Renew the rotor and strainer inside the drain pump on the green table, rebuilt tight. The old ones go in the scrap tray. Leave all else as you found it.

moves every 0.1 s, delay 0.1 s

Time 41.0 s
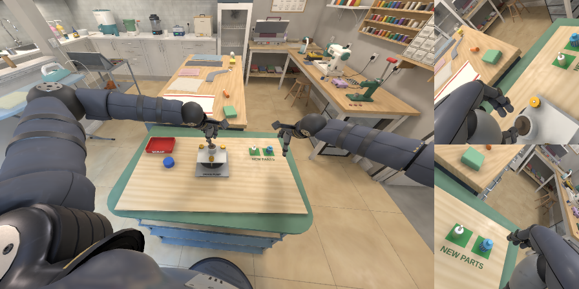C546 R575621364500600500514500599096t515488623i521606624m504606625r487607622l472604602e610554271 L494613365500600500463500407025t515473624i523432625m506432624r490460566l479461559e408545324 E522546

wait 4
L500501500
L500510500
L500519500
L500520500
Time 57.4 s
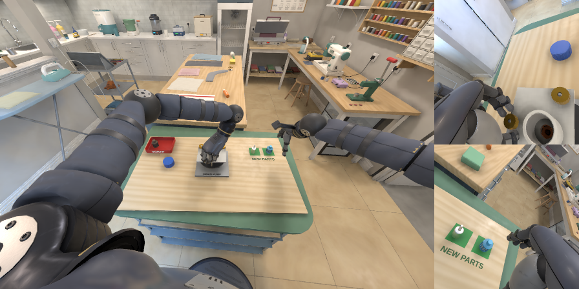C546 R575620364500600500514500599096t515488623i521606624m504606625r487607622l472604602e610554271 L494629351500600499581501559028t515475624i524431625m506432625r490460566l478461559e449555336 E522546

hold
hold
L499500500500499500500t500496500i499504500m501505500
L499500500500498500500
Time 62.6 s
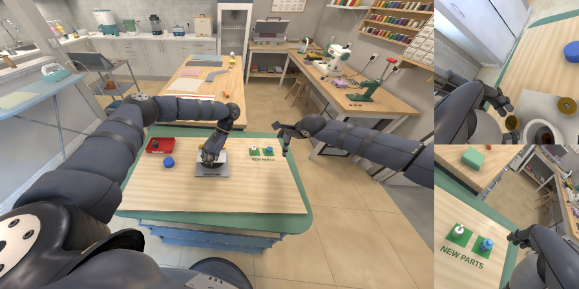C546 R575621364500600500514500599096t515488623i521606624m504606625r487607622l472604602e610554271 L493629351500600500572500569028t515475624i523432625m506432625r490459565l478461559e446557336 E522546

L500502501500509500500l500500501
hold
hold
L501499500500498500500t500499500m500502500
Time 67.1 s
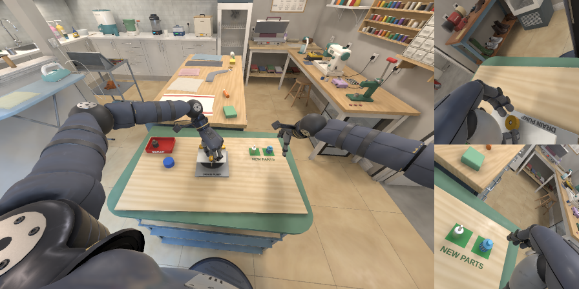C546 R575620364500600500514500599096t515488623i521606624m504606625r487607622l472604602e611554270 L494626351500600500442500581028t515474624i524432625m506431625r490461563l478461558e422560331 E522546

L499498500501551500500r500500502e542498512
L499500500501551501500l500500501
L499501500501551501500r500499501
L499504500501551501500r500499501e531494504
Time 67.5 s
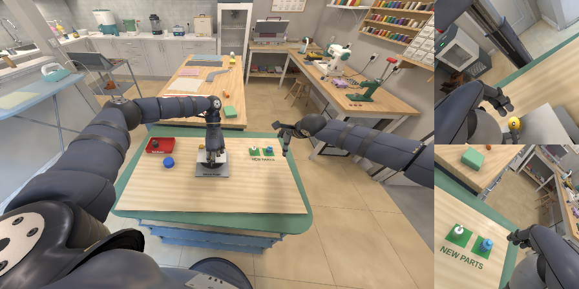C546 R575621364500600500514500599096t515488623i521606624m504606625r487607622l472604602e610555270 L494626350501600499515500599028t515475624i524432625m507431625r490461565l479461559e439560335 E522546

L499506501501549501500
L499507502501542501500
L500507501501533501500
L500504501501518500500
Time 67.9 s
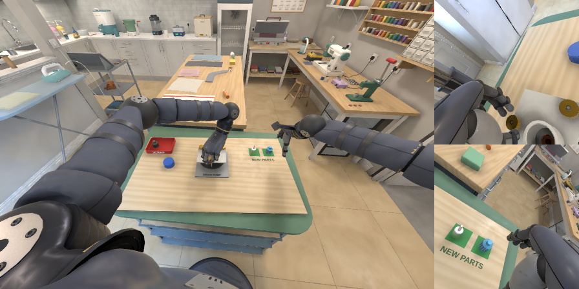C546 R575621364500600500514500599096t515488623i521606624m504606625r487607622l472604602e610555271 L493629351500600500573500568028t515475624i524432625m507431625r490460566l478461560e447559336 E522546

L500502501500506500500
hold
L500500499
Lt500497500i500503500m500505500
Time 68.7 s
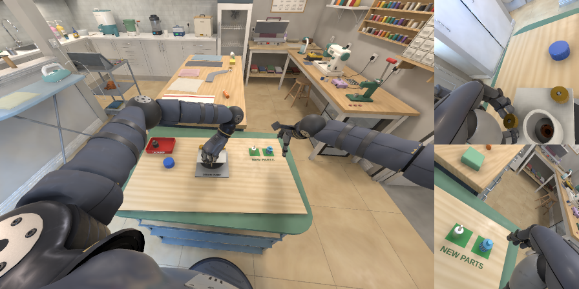C546 R575621364500600500514500599096t515488623i521606624m504606625r487607622l472604602e610555271 L494630351500600500579500562021t515472624i524435625m507437626r490460566l478461560e448560336 E522546

L500500500500498500500t500490497i499504499m499505498r500500498l501500498
L500500500500495500500t501487496i499505498m499506497r500500497
L499500500500485500500l501500497e496500500
L499499500500472500500t502486496i499506498m500506497r500500497
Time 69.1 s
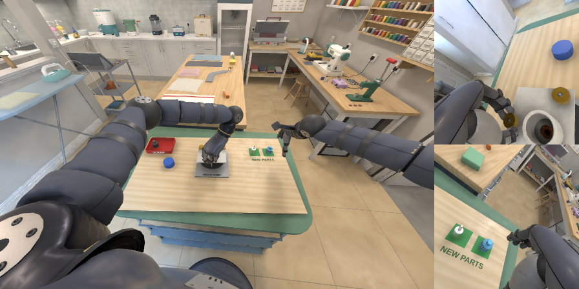C546 R575621364500600500514500599096t515488623i521606624m504606625r487607622l472604602e610555270 L494630351500600500574500567017t515470623i523437625m506439625r490460564l479461558e447560335 E522546

R499499500 L498499500500460500500t503484495i499506498m500506497r500500497l501500497
L498499500500451500500t503481494i499508498m500507497e475504497
L498499500500447500500t504479493m500508497r500500497l500500498
L498499499500446500500t504478492i499509497m500509496l500500498e462502494
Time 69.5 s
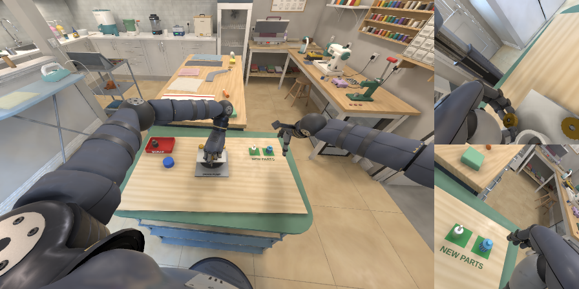C546 R575621364500600500514500599096t515488623i521606624m504606625r487607622l472604602e610555270 L494630351500600500520500598016t514469623i524437625m506439624r490460561l479461555e438562334 E522546

L498499499500446500500i498510497r500499497l500500498
L498499499500446499500t507478492i498509497l500499498
L498499499500446499500e451497483
L498499498500447499500t506479492r499499498l500499499
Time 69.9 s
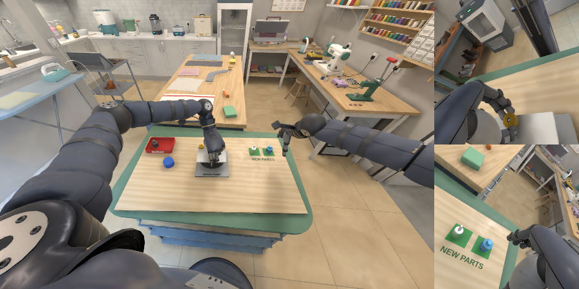C546 R575621364500600500514500599096t515488623i521606624m504606625r487607622l472604602e610554270 L494629351500600500442500582015t514468623i523437625m506439624r490459558l479460552e418561329 E522546

L498499498500448500500
L498499498500449500500e463488480
L499499498501456499500i498511496r500498499l500499499e474483485
L499499497501465499500
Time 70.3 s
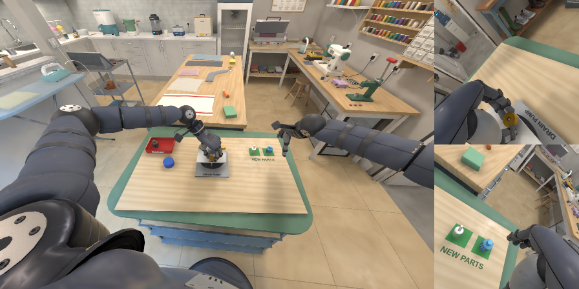C546 R575621364500600500514500599096t515488623i521606624m504606625r487607622l472604602e610554270 L493629351499600500402499518015t515467623i523436625m506439624r490459556l478459552e404557322 E522546

L500499497500469500500
L500499497500470500500
R501500499 L501499497500471500500
Re501500500 L501499497501475499500e494506496
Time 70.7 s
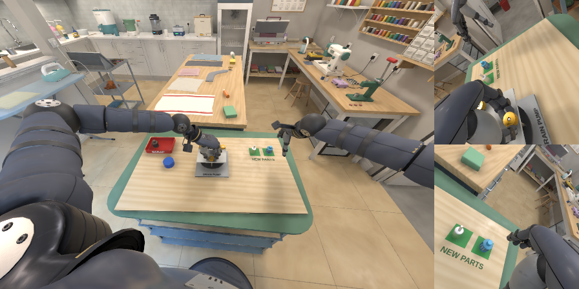C546 R575621364500600500514500599096t515488623i521606624m504606625r487607622l472604602e610554270 L493629351499600499404499471015t515468623i523436625m506439624r490457556l478458551e400553319 E522546

L501499497501486499500
hold
hold
hold
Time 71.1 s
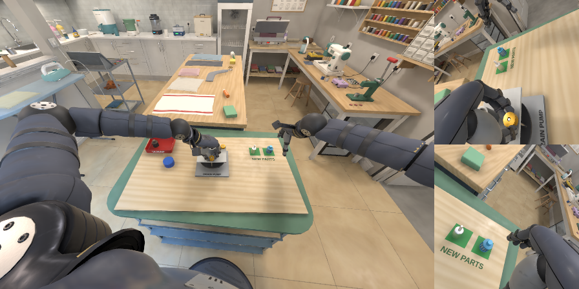C546 R575620364500600500514500599096t515488623i521606624m504606625r487607622l472604602e611554270 L493629351501600500411500454015t515468623i523436625m506439624r490457556l478458551e399555318 E522546

L502498498500504501500t502487496i499508498m500506498
L502498498500508501500t501497499i500502499m500502499
L502497498500517500500t500501500i500499500m500499500
L501496498501526500500t500502500i500498500m500497500
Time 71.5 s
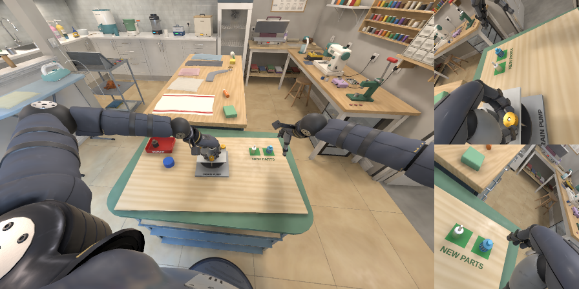C546 R576620364500600500514500599096t515488623i521606624m504606625r487607622l472604602e611554270 L493629351500600499408499461017t515469623i523436625m506438625r490457556l478458551e400554319 E522546

L501495498501530500500t500503500i500497500m500497500
L501496498500533500500
L501497499500537500500i500499500
R499500501 L500498500500541500500i500501500
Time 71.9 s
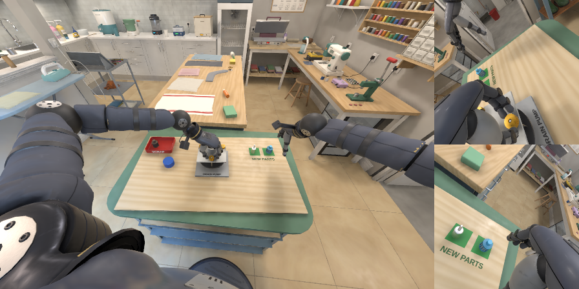C546 R575620364500600500514500599096t515488623i521606624m504606625r487607622l472604602e611554271 L494627351499600500400499500023t515472624i523433625m506435625r490457556l478458551e402555321 E522546

L500500500500546500500t500501500i500501500m500498500r500501502l500501501
L501500500500549500500t500502500i500499500m500497500r500502504l500501504
L501497499500551500500t500502501r500503505l500501503e541504519
L501495498500551500500t500502501r500501506l501501505
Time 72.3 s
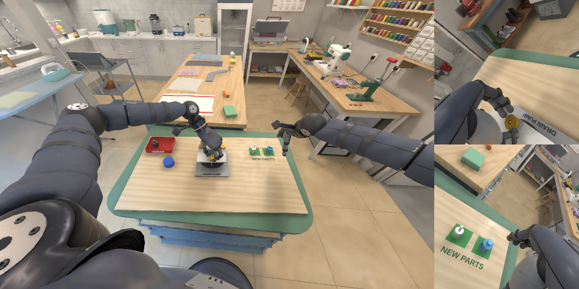C546 R575620364500600500514500599096t515488623i521606624m504606625r487607622l472604602e610554270 L494627351500600500428500570025t515473623i523433625m506433625r490459559l478459553e418561329 E522546

L500496499500551500500
R501501499 L499499499501551501500r500500504l500500503e542498512
R500500499 L499500500501551501500m500499501l500500502
L499500501501551501500r500500502e536493507
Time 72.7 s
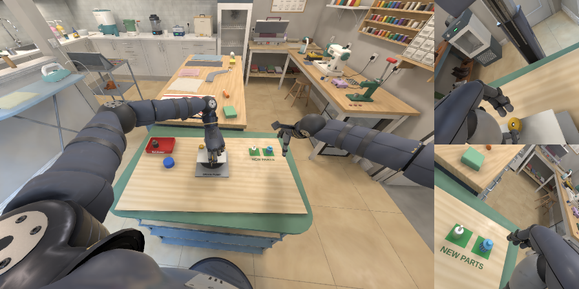C546 R575621364500600500514500599096t515488623i521606624m504606625r487607622l472604602e610554270 L494626350501600500498500600028t515475624i523432625m506432625r490460564l478460557e435561334 E522546

L499503501501551501500
L499506501501549501500r500500501l501500501
L500508501501541501500e520497502
L500508501501531501500l500501501e513497501
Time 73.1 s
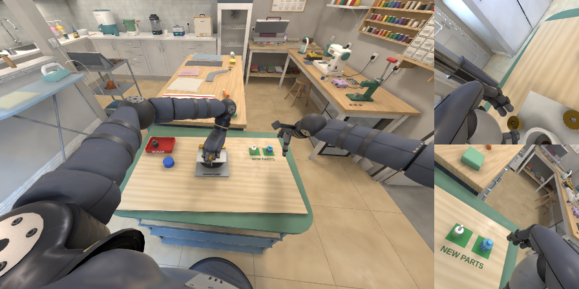C546 R575620364500600500514500599096t515488623i521606624m504606625r487607622l472604602e610554271 L493627350501600499566500575028t515475624i523432625m506431626r490460566l479460559e446559336 E522546

R500500500 L500504501501517500500e507498501
L500501500500505500500
hold
hold
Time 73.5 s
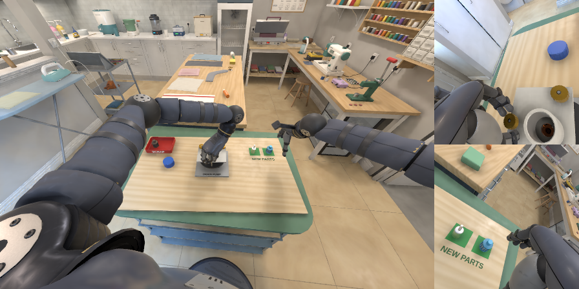C546 R575620364500600500514500599096t515488623i521606624m504606625r487607622l472604602e610554271 L494629351500600500580500560028t515475624i523432625m506431626r490460566l478461560e448558336 E522546

L500500501500499500500t500495500i500503501m500506500
L500500502500498500500
L500500501501497500500t500495500i500504500m500506499l501500500
L500500500501497500500i500502499m500502499
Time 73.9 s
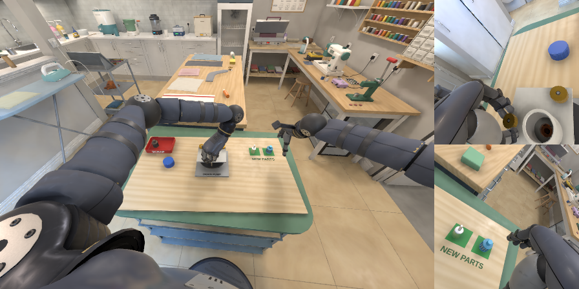C546 R575620364500600500514500599096t515488623i521606624m504606625r487607622l472604602e610554270 L494629351500600500579500562020t515471625i523435626m506436626r490460566l478461560e448559336 E522546

L499500500500497500500t501490497i500505498m500505498r500500498l501499499
L499500500500495500500t501486495i499507498m500507497r500500497l501500497
L500500500500485500500t501489497i500505499m500506498
L499500500500472500500t502487496i499505499m499506497r500500497l500500497
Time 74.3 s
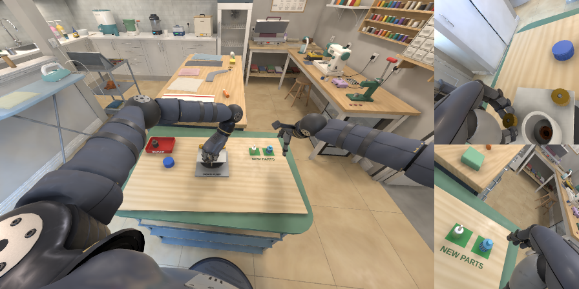C546 R575620364500600500514500599096t515488623i521606624m504606625r487607622l472604602e610554270 L494629351500600500571500571017t515469624i523437625m507437625r490460564l479461557e447560335 E522546

R499499500 L498500500500460500500t502485495i499506498m499508497r500500497e486505499
L498500500500451500500t503484495i499507498l500500498
R499500500 L499500500500447499500t503481494i499507498m500509497r500500497l501499498
L499499500500447499500t503479493i499509497m500510496l501499498e461504493
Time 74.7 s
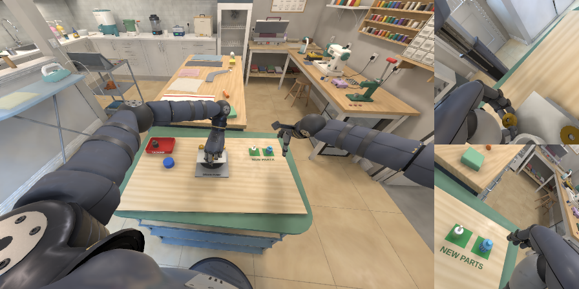C546 R575621364500600500514500599096t515488623i521606624m504606625r487607622l472604602e610554271 L493630351499600500519500598016t515468624i524438625m506438625r490460561l479461555e441562335 E522546

L498499500500447499500t504477491i498510496m500511495r500499497l500499498
L499500500500446499500i498510497l500500498e453498487
L499499499500446500500t504478492r500499498l500499498
L499499499500447500500
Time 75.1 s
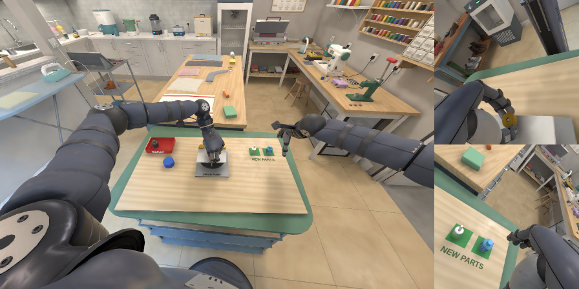C546 R575621364500600500514500599096t515488623i521606624m504606625r487607622l472604602e610554271 L493629351499600500434499575015t515467624i523437625m506437625r490459558l479460552e418562329 E522546

L499499499500447499500e457493479
L499499500501448499500t503479492r499499499l500499499
L500499500501455499500e474483485
L500499499501464499500t502481493m499511496r499499499
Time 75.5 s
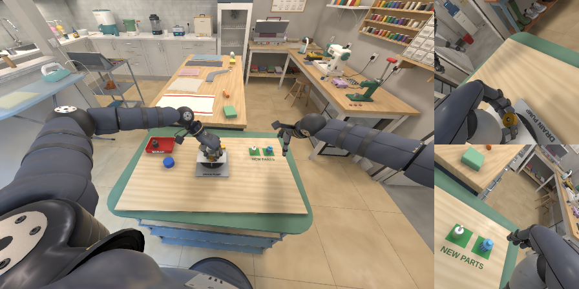C546 R575620364500600500514500599096t515488623i521606624m504606625r487607622l472604602e610554271 L493629351499600500402499517015t516467624i523437625m506437625r490458557l479458551e406560323 E522546

L499499500501468500500
L499499500500469500500
Re501500500 L500499499500469500500t501484495i499509497m500509497r500499500e493503494
L500499499500476499500t500483494i499510497m500509496
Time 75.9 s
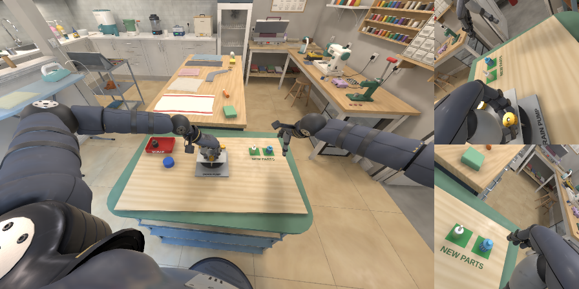C546 R575620364500600500514500599096t515488623i521606624m504606625r487607622l472604602e610554271 L493629351499600500407499463015t516468624i523437625m506438625r490458556l478458551e399555319 E522546

L500499500500488499500
Lt501484494i498509497m500508496
R501500499 Lt501485495i498508497
hold
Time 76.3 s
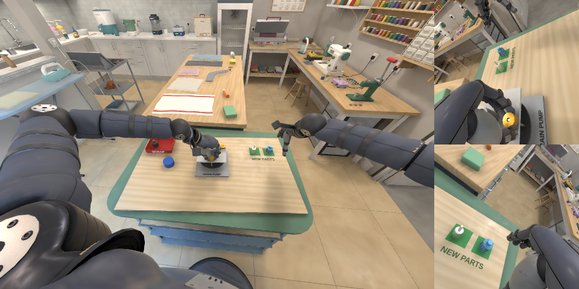C546 R575620364500600500514500599096t515488623i521606624m504606625r487607622l472604602e610554270 L493629351500600500411500454016t515468624i523437625m506438625r490457556l478458551e399556318 E522546

L500499500500502500500t501492498i500504499m500504499
L500499500500505500500t500499500i501500500m500500501
L500498500500513501500t500501500i500498500m500498500
L500497500500523501500t500502500i500497500m500497500
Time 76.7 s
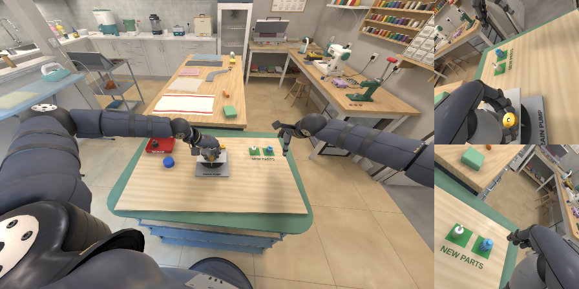C546 R575620364500600500514500599096t515488623i521606624m504606625r487607622l472604602e611554270 L493629351500600500407500463018t516469624i524436625m506436626r490457556l478458551e399556318 E522546

R500500500 L501497500500529500500t499503500i500497500m500496499
L501497500500532500500t500503500i500497500e506510504
L500498500500537500500t500503500i500499500
L500499500500540499500m500499500r500501502l500501502
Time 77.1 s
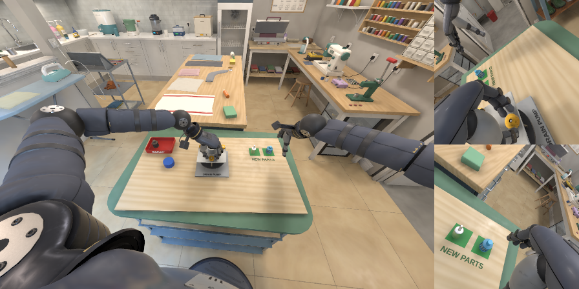C546 R575621364500600500514500599096t515488623i521606624m504606625r487607622l472604602e610555271 L493628351499600500400499503025t515472624i524433625m506433625r490457556l478458551e401558320 E522546

L501499499500544499500t500502500i500499500m500499500r500503504l500501503
L501499499500548500500r500502506l501502506e534506519
L501498499500550500500r500501503l500501504
L501495499500551500500r500500502l500500503
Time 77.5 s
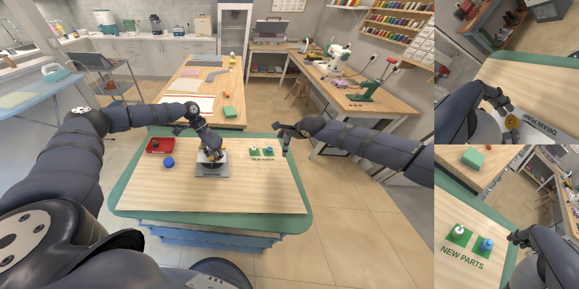C546 R575621364500600500514500599096t515488623i521606624m504606625r487607622l472604602e610554270 L494627351501600500431501572028t515474624i524432625m506432625r490460562l479460556e416563328 E522546

L500496499501551501500r500500502l500500502e545498517
L499498499501551501500e544496514
L499499500501551501500r500500502
L499501500501551501500r500500502l500500501e536496507
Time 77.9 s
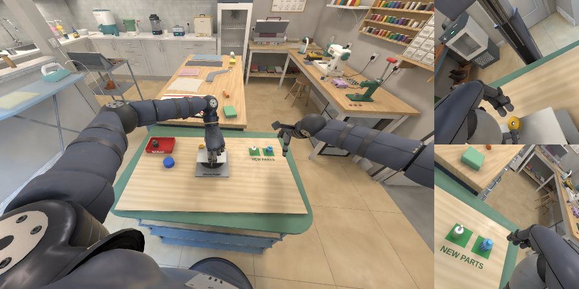C546 R575621364500600500514500599096t515488623i521606624m504606625r487607622l472604602e610554270 L494626350501600499491501600028t515475624i524431625m506432625r490460563l478460558e430562333 E522546

L499503501501551501500r500500502
L499505501501550501500r500500502e526494503
L500507501501543501500l501501501e521492502
L500508502501535501500e515491501
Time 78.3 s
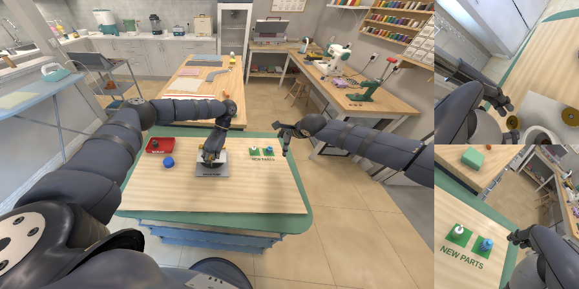C546 R575621364500600500514500599096t515488623i521606624m504606625r487607622l472604602e610554270 L494628351500600499567500574028t515475624i524431625m506432625r490460566l478460559e446560335 E522546

L500505501501521500500
L500502500500508500500
hold
hold
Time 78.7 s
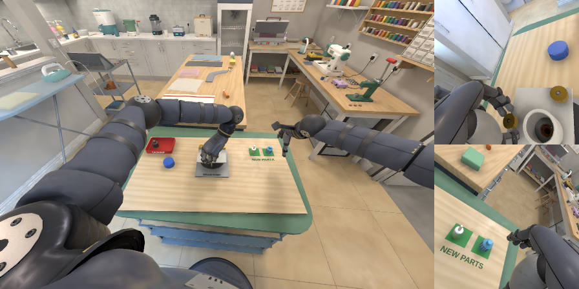C546 R575621364500600500514500599096t515488623i521606624m504606625r487607622l472604602e610555271 L494630351500600500580500560028t515475624i524431625m506432625r490460566l479461559e448559336 E522546

L500500500500498500500t500498500i500501500m500502500
Lt500496500i500504500m500504500
L500500500501497500500t500496500m500504500
L500500500501497500500t500496500i500504500m500504500
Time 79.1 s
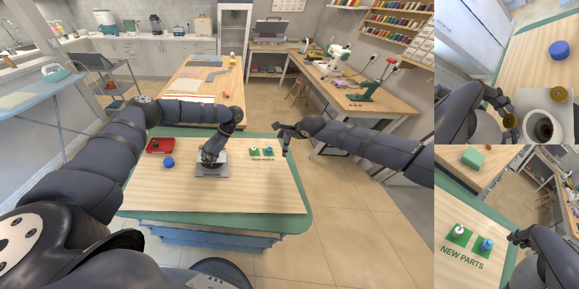C546 R575621364500600500514500599096t515488623i521606624m504606625r487607622l472604602e610555271 L494630351500600500578500562022t515472624i524434625m506435625r490460566l479461559e448559336 E522546

L500500500500497500500t500499500m500501500
L500500500500495500500t500494498i499502499m500502499r500500499
L499500500500485500500t501484495i498506498m500506497r500500497l500500498
L499500500500473500500t502476491i498510496m499511495
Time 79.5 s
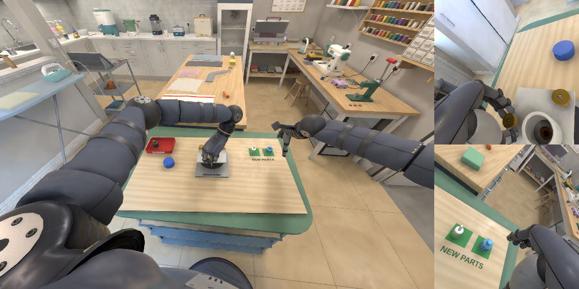C546 R575621364500600500514500599096t515488623i521606624m504606625r487607622l472604602e610555271 L494630351500600500570500571018t515469624i523437624m506436625r490460565l479461559e447560335 E522546

L499500500500460500500r500500497l501500497e485505499
L499500499500451500500t504478492i499510497m499511496r500500497
R499499500 L499499499500448499500l501499498
L499499499500447499500r500500497l500500498e461503493
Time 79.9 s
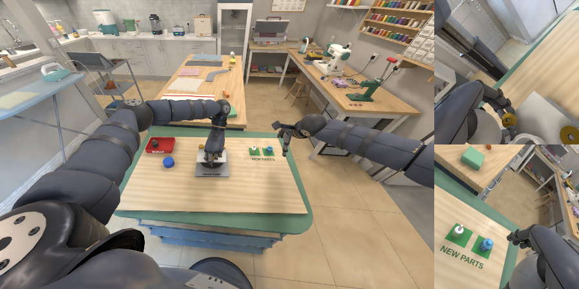C546 R575621364500600500514500599096t515488623i521606624m504606625r487607622l472604602e610554270 L494629351500600500509500600015t514468623i524438624m506438624r490460562l479461556e437563334 E522546

L499500499500447499500l500500498
R500500499 L499500499500447499500r500499497l500500498e454499487
L499499499500446499500
L500500499500446499500r500499498l500499498
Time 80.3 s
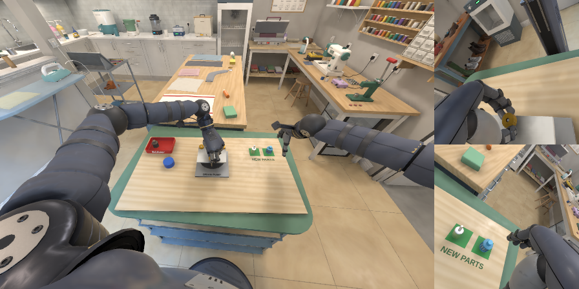C546 R575621364500600500514500599096t515488623i521606624m504606625r487607622l472604602e610554270 L493630351499600500434499575015t514468623i524438624m506438624r490459559l479460553e418563329 E522546

L500500500500447499500e457492479
L500499500500449500500r500499498
L500499500500456500500e474483485
L500500500501464499500l500499499
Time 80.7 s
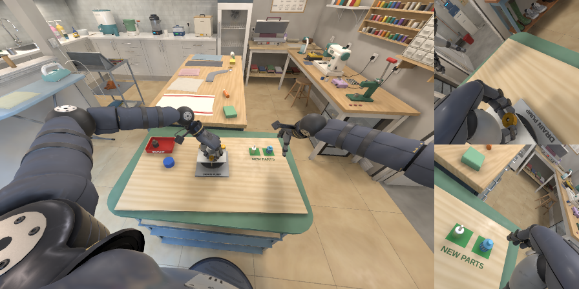C546 R575620364500600500514500599096t515488623i521606624m504606625r487607622l472604602e611554271 L493629351499600499402499517015t515468623i524438625m506438624r490459557l478459552e406560323 E522546

L500500500501468500500r499499499
L500500499500469500500
Re501500500 L500500499500470500500e493503494
L500499500500476499500
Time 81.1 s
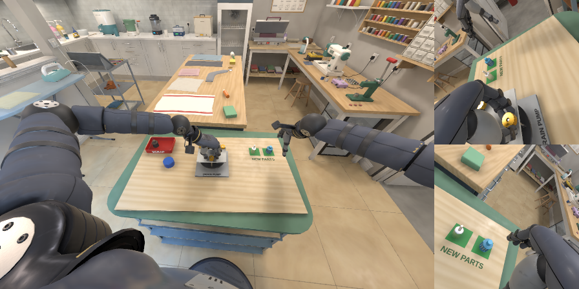C546 R575621364500600500514500599096t515488623i521606624m504606625r487607622l472604602e610554271 L493629351500600500405500469015t515468623i524438625m506438624r490458556l478459551e400554319 E522546

L500499500500488499500
L500499500500497500500
hold
hold
hold
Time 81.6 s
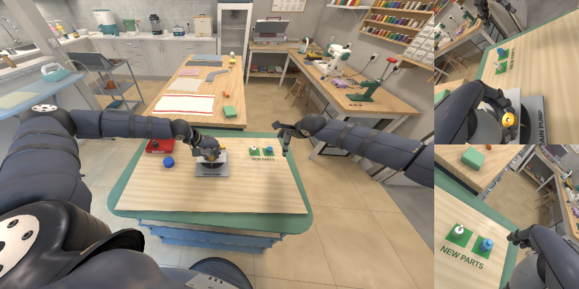C546 R575621364500600500514500599096t515488623i521606624m504606625r487607622l472604602e610554270 L493629351500600500411500455015t515468623i524437625m506438625r490458556l478459551e399556318 E522546

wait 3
L500498500500503500500t502489497i499505499m500505498
L501498500500508500500t500499500i500501500m500501500
L501497500500517501500t500502500i500499500m500499500
L500496500500526501500t500502500i500497500m500497500
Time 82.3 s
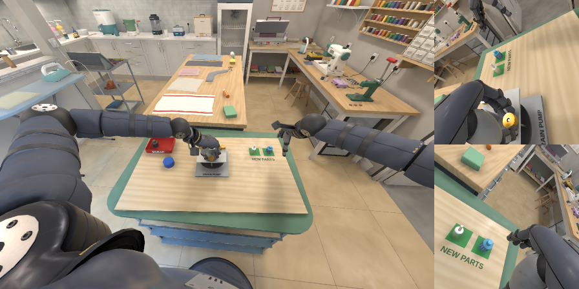C546 R575621364500600500514500599096t515488623i521606624m504606625r487607622l472604602e610554270 L494629351500600500406500467018t515470624i524436625m506437625r490458556l478459551e399556319 E522546

L500496500500531500500t499503500i500496500m500496500e506507504
L500497500500535500500e509513506
L500499499500539500500t500501500i500500499m500498500
L501499499500542499500t500502500i499500500m500499500r500500503l500501501
